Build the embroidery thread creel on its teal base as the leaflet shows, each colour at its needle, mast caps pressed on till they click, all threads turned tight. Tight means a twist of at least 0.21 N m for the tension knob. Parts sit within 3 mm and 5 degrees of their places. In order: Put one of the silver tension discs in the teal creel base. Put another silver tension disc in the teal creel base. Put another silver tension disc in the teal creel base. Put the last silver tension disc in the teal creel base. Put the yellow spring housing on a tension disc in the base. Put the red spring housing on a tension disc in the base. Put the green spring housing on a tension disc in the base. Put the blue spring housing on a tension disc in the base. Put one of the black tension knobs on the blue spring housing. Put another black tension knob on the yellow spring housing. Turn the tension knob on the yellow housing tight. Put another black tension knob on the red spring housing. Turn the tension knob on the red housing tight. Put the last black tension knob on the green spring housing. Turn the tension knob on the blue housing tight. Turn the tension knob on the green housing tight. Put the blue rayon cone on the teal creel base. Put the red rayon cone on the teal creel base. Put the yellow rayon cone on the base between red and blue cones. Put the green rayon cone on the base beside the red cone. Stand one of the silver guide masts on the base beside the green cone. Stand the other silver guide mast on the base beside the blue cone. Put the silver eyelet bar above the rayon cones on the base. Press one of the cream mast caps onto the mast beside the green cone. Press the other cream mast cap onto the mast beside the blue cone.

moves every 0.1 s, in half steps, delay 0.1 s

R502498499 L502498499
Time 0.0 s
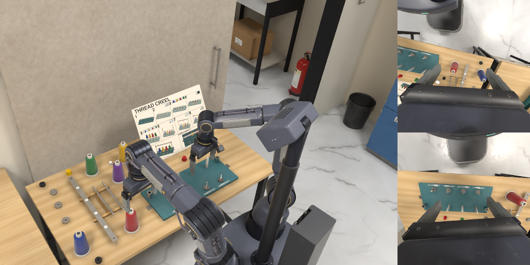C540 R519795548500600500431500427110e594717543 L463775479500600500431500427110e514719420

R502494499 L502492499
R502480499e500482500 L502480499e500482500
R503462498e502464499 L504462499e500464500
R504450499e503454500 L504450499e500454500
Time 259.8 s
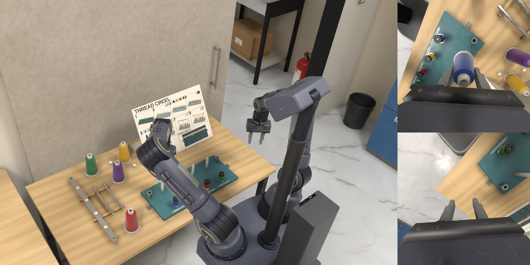C540 R585818615500600499400500503043e612707563 L475820566500600500407500537049e473731494

L501524499
L500524497
L500522497
hold
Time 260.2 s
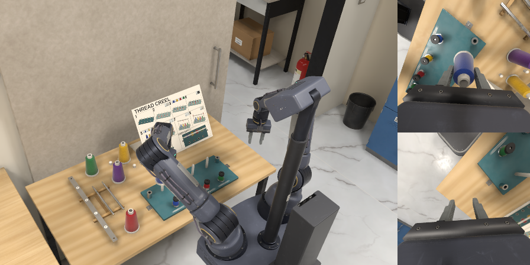C540 R585819615500600499400500503043e612707563 L476825566499600500407499537049e473732495

L501502499
hold
hold
L500514497
L500528497
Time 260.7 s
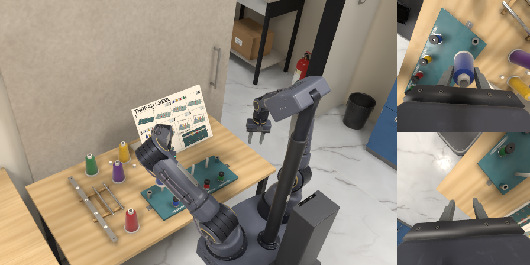C540 R585818615500600499400500503043e612707563 L476827566499600500407499537049e472733496

L500538497
L501538499
L501540499e487526513
L501536499
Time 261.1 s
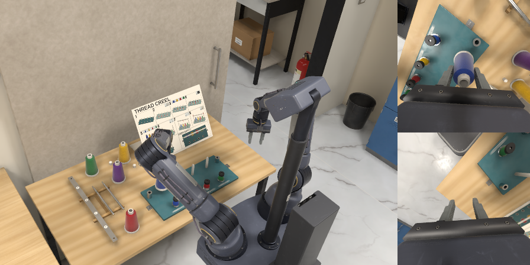C540 R585819615500600499400500503043e612707563 L476834566499600500407499537049e471736498

L501526499
L501516499500500500515
L501508499
hold
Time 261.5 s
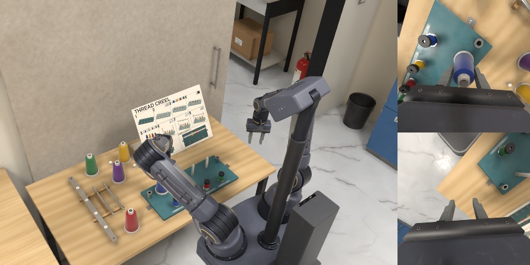C540 R585818615500600499400500503043e612707563 L476841566499600500407499537049e469740500

hold
hold
L500498497
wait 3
L501476499
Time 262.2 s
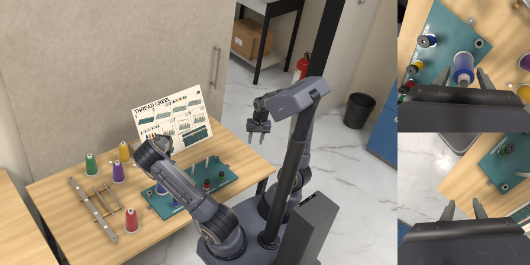C540 R585819615500600499400500503043e612707563 L476841566499600500407499537064e469740500

L500452497500500500521
L497428492
L490420479
L474436452
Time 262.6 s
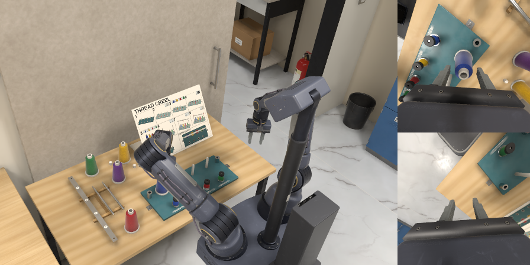C540 R585819615500600499400500503043e612707563 L475832565499600500407499537064e471735497

L460462427
L453480411
L453488411
L451494410e501484425
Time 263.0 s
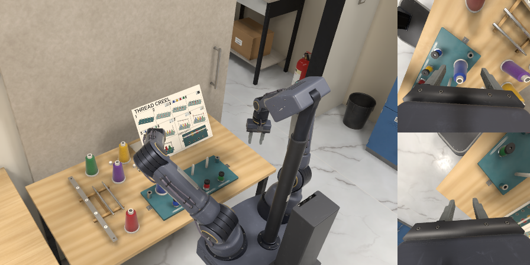C540 R585818615500600499400500503043e612707563 L468823552499600500407499537085e472727483

L453498411
L451502410
L453504411
L454510413
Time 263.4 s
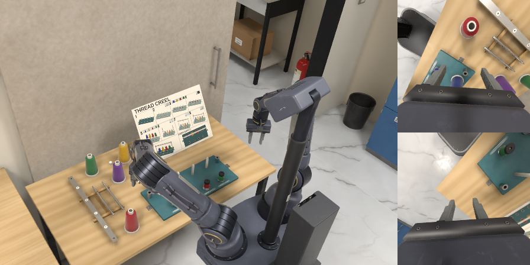C540 R585818615500600499400500503043e612707563 L457822533499600500407499537085e474724467

L458516420
L468520441
L480520463500500500500
L493516482
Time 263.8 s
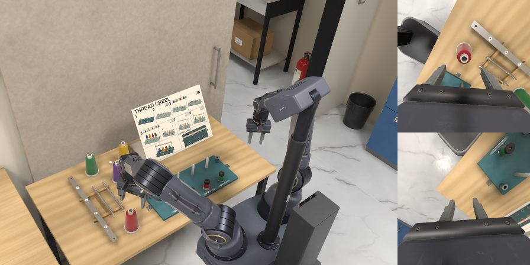C540 R585818615500600499400500503043e612707563 L448825517500600500407500537085e476722459

L496510487
L499504493
hold
L501500499
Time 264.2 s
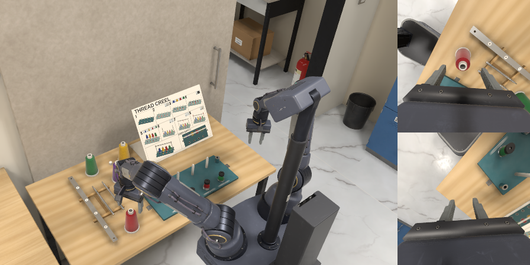C540 R585818615500600499400500503043e612707563 L446828514500600500407500537085e475723458

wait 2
L501498499
L501500499
L503514497
L504528496
L506536497
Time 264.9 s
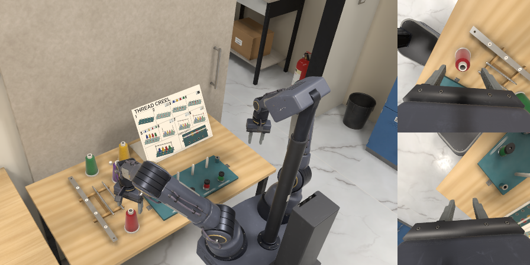C540 R585818615500600499400500503043e612707563 L446830514500600500407500537085e474723458

L504538499
L501538499
L501538499
L501534499
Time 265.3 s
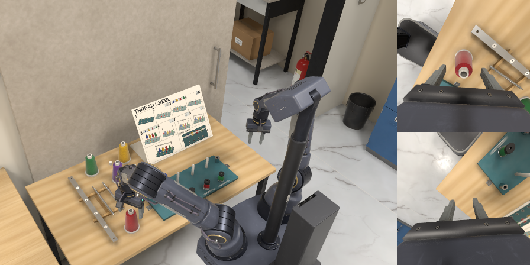C540 R585818615500600499400500503043e612707563 L447838514500600500407500537085e471727460

L501530499500500500500
L503518500
L501504499
hold
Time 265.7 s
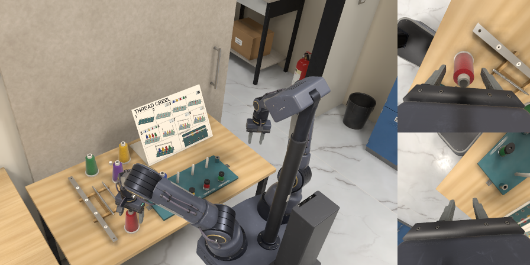C540 R585818615500600499400500503043e612707563 L447844514500600500407500537085e468730462

hold
L501500499500500500460
L501500499500500500460
L501498499500500500460
hold
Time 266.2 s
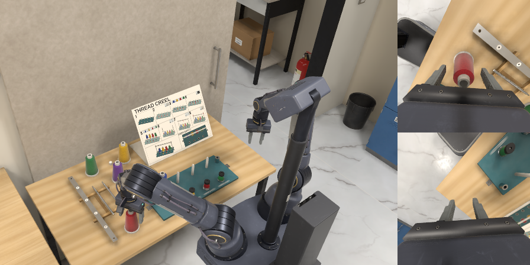C540 R585818615500600499400500503043e612707563 L447844513500600500407500537085e467730462

L501498499500500500460
L501498499500500500474
hold
hold
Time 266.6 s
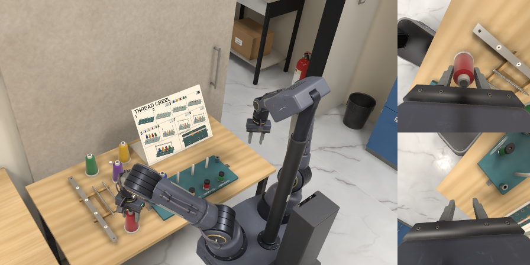C540 R585818615500600499400500503043e612707563 L447844513500600500407500537049e468730462

hold
hold
L503496500
L503484500e503498491
L501468499
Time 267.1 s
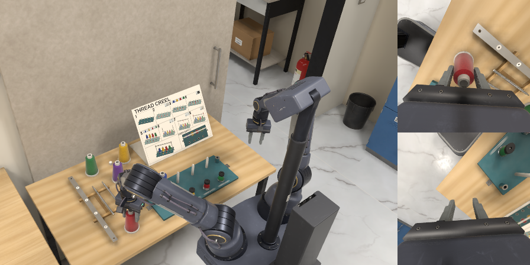C540 R585818615500600499400500503043e612707563 L447844513500600500407500537048e468730462

L501448499
L501436499
L500442500
L500458500
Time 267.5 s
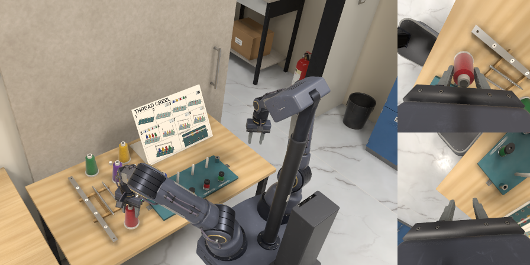C540 R585818615500600499400500503043e612707563 L447835513500600500407500537048e472726459

L503478500
L501490499
L501498499
hold
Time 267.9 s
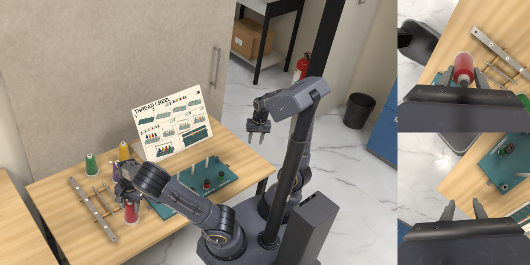C540 R585818615500600499400500503043e612707563 L447829514500600500407500537048e475723457

hold
hold
B503499500
B512495500
B526489500
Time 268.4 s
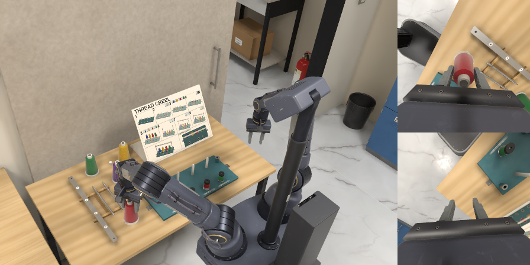C540 R585818615500600500400500503043e612707564 L447829514500600500407500537048e474723458

B539484501
B549480501
B553478501
B554477500
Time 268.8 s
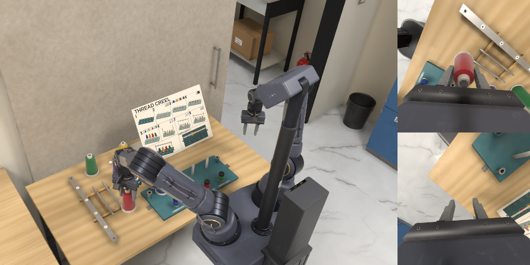C540 R579819634500600499400500503043e607707580 L441829533500600500407500537048e470723474

B553478500
B549480501
B540484501
B528489500
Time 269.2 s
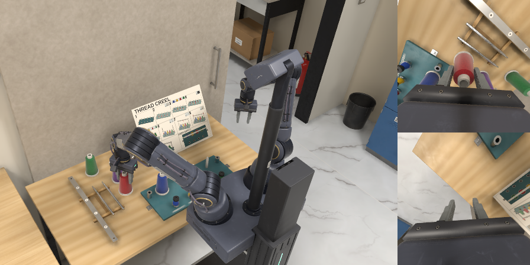C540 R572819657500600499400500502043e600707603 L435829555500600500407500536048e463723497

B514494500
hold
hold
hold
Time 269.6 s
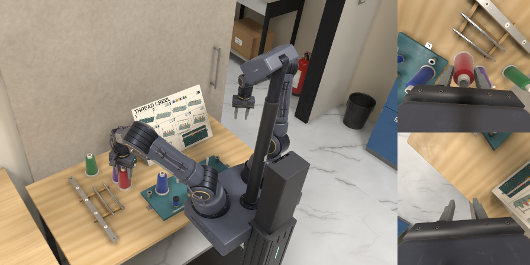C540 R571818662500600499400500502043e599707610 L433829560500600500407500536048e462723504

hold
hold
hold
hold
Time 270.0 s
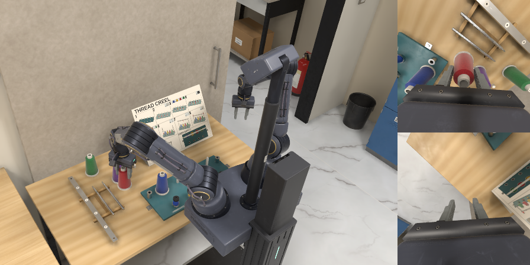C540 R571818662500600499400500502043e598707611 L433829560500600500407500536048e461723504

L506474500
L510450504
L523426508
L537416514
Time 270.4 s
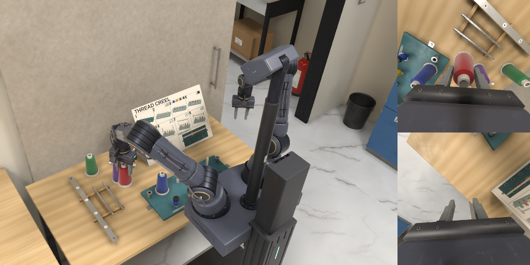C540 R571818662500600499400500502043e598707611 L434822561500600500407500536048e464721504

L554418522
L569426529
L582440534
L586452535
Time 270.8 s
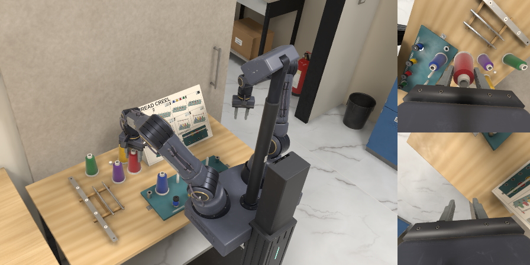C540 R571818662500600499400500502043e598707611 L446806566500600500407500536048e475713502

L591462539
L591472539
L595478541
L595484538
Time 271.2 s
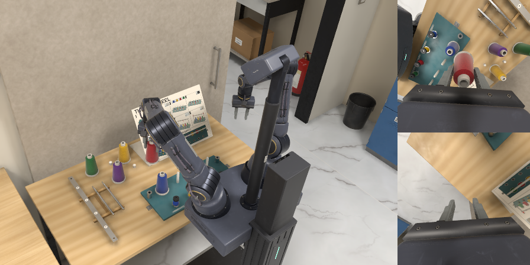C540 R571818662500600499400500502043e598707611 L466799575500600500407500536048e480710503

L598490541e485506530
L596498539
L595506541
L595512541
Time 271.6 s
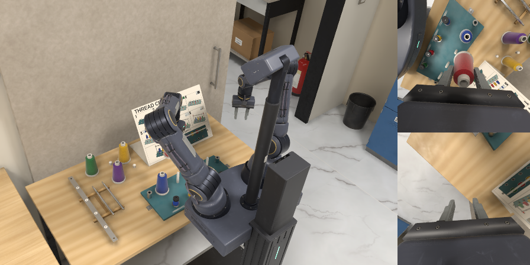C540 R571819662500600499400500502043e598707611 L486798583500600500407500536048e478711510

L592524538
L585538534
L568556528
L552568521
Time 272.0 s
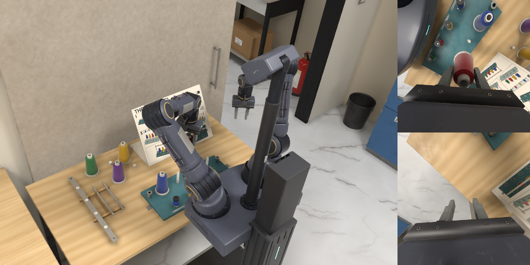C540 R571818662500600499400500502043e598707611 L505805592500600500407500536048e474714525

L530558510
L513540501
R500498497 L503526500
L501518499e490512516
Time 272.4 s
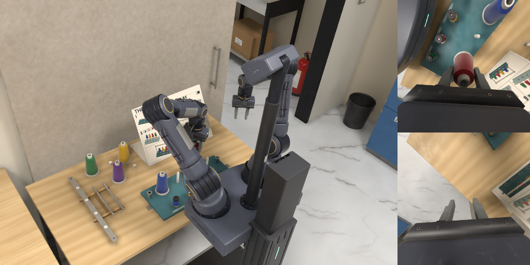C540 R571818662500600499400500502043e598707611 L511817594500600500407500536048e473718538

L501510499
L500506497
hold
L501500499
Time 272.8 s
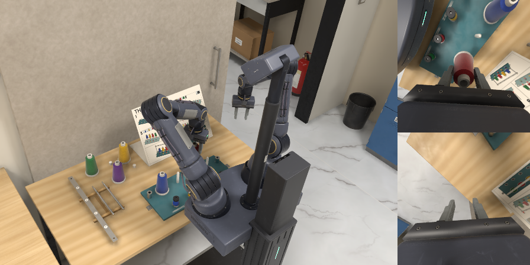C540 R571819662500600499400500502043e598707611 L511819594500600500407500536048e472719540

hold
hold
L500498497
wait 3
L501508496
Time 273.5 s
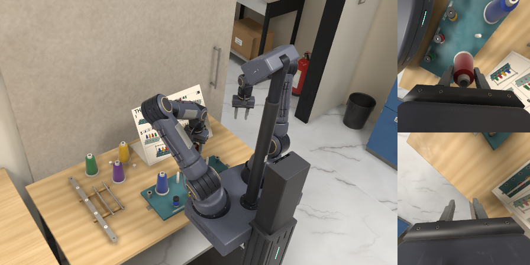C540 R571819662500600499400500502043e598707611 L511819594500600500407500536048e472719540

L500518494
L500522494
L501524496
L500524497
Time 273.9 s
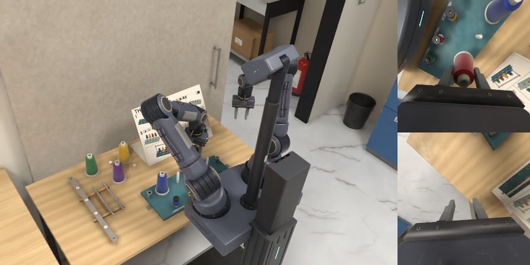C540 R571819662500600499400500502043e598707611 L511823594500600500407500536048e472720542

L500522497
L500514497501502499500
hold
hold
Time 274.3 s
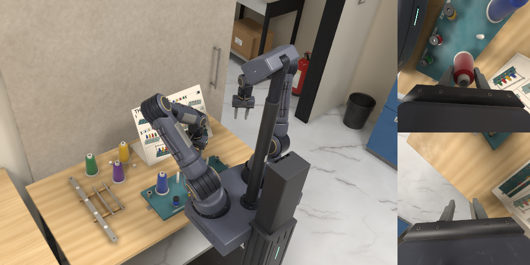C540 R571819662500600499400500502043e598707611 L511827593501600500407500537048e471722544

hold
L501512499
L501528499
L501538499
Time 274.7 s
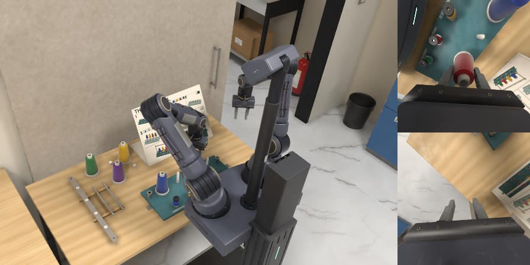C540 R571819662500600499400500502043e598707611 L511829594501600500407500537048e471722545

L500540497
L500538497
L500536497
L500528497
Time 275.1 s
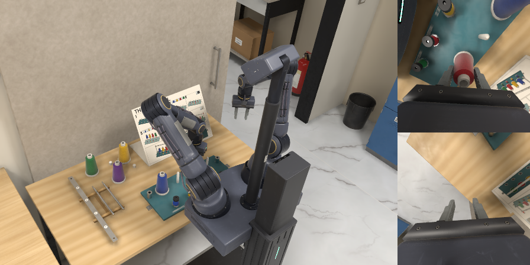C540 R571819662500600499400500502043e598707611 L511838594501600500407500537048e471726551

L501516499500500500516
L501506499
hold
L500502497500500500500
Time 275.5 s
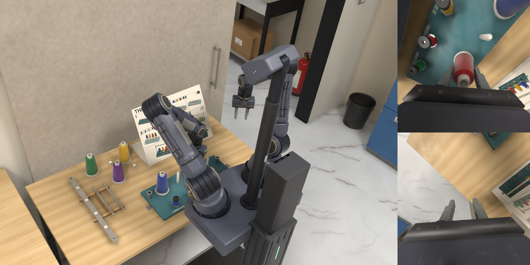C540 R571818662500600499400500502043e598707611 L511841594500600500407500537048e471728554

hold
hold
hold
hold
L501472499
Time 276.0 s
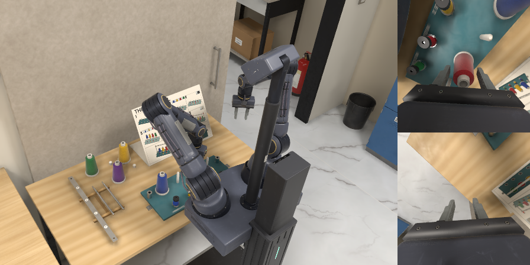C540 R571819662500600499400500502043e598707611 L511841593500600500407500537064e471728554

L500442500500500500521e497478460
L499412499500502500500e497466441
L496396499500504500500e503462432
L492386500500508500500e508462429
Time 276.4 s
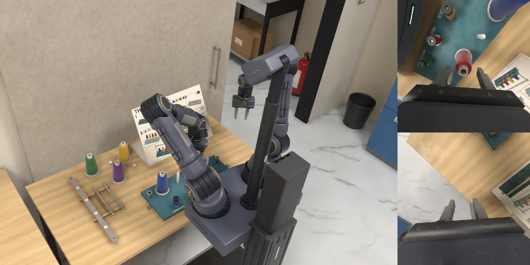C540 R571818662500600499400500502043e598707611 L510828594500600500407500538064e471724547

L489386500500510500500e511468432
L482390504500510500500
L473392507500510500500
L460394509500510500500
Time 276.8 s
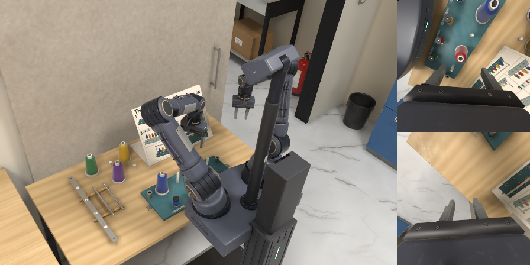C540 R571819662500600499400500502043e598707611 L507804595500600501410500544085e473716532

L451400510499510501500
L439410516499510501500
L428416519500512500500
L414426522500512500500
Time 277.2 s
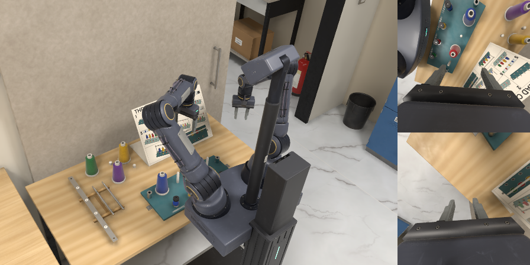C540 R571819662500600499400500502043e598707611 L496783598500600501414500551085e475713523

L407438523499510501500
L401454526499510501500e470522521
L394466527500510500500
L391480527500510500500
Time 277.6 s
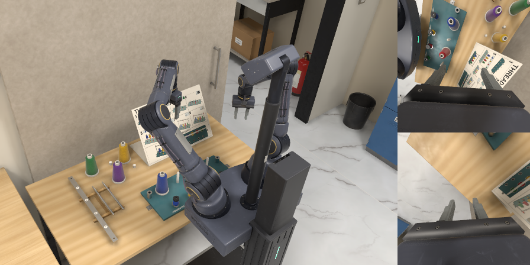C540 R571818662500600499400500502043e598707611 L476771603501600500419500558085e471715524

L394492527499510501500
L393506529500510503500
L391520527501510501500
L397538525501510501500
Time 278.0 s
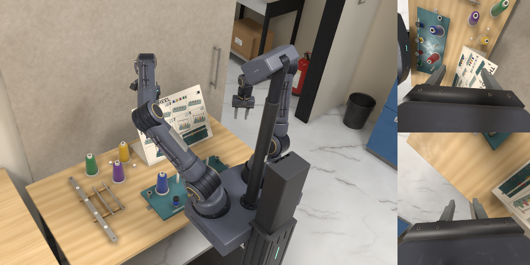C540 R571819662500600499400500502043e598707611 L453770610501600500423500564085e465722532

L404554523500510503500
L415570523500512503500
L429580520501512501500e466556531
L441590514501510501500e466556523
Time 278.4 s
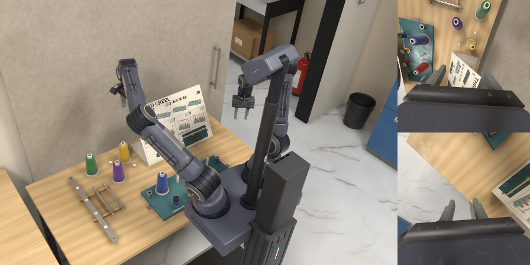C540 R571819662500600499400500502043e598707611 L434783615501600500429501570085e458732540

L453598510500510500500
L468604507500510500500
L477608506501510501500
L486610503501508501500
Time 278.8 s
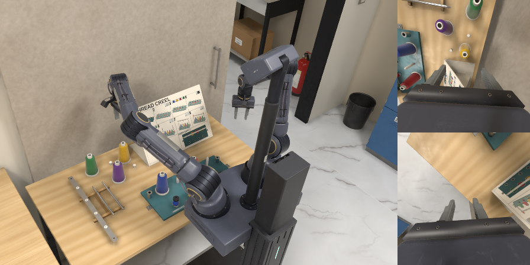C540 R571818662500600499400500502043e598707611 L424804618501600500435501576085e452743544

L493608501501508501500
L497588500e480542503
L501566499
L503536497
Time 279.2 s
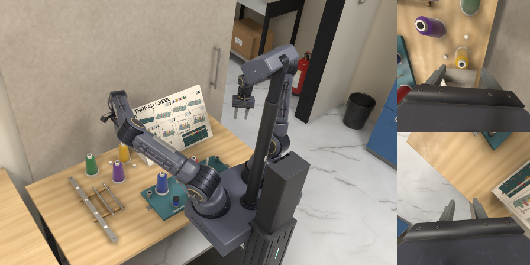C540 R571818662500600499400500502043e598707611 L422826618501600500438500578085e447752545

hold
hold
hold
L504518496
L507540493
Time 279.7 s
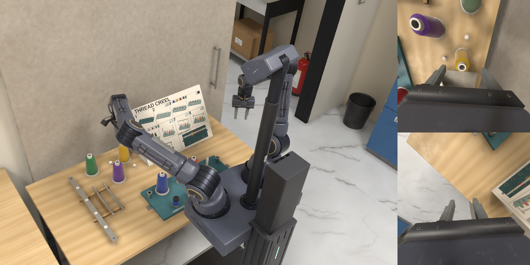C540 R571818662500600499400500502043e598707611 L423829618500600500438500578085e446754545

L506550491
L501548496
L501548499
L501542499
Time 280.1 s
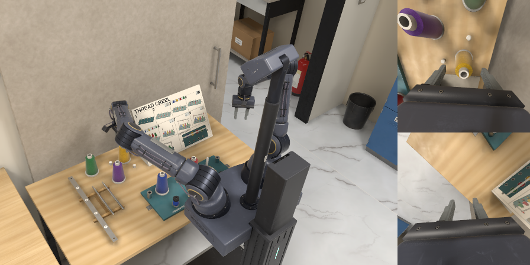C540 R571818662500600499400500502043e598707611 L423838617500600500438500578085e445758545

L501524499
L501506499
hold
hold
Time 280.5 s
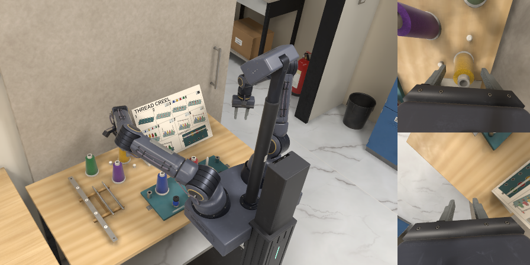C540 R571818662500600499400500502043e598707611 L423844617500600500438500578085e444760546

L501498499499500501460
L501498499499500501460
L501498499500500500460
hold
L501498499500500500460
